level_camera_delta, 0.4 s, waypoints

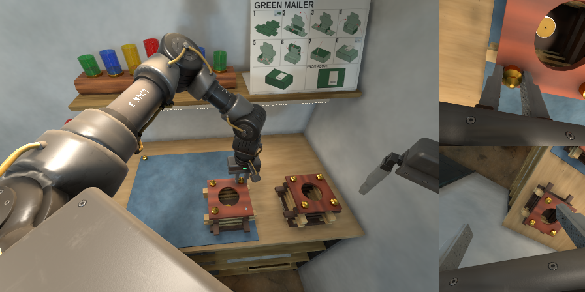R 319 296 137, 0 100 0, -73 0 68, 110. L 85 594 393, 0 100 0, -100 0 -8, 24. Base. Head 32 46. Camera 764, 0 72 70, 100 0 0

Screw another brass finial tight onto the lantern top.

R500500500 L500499500500408500515 B500500500
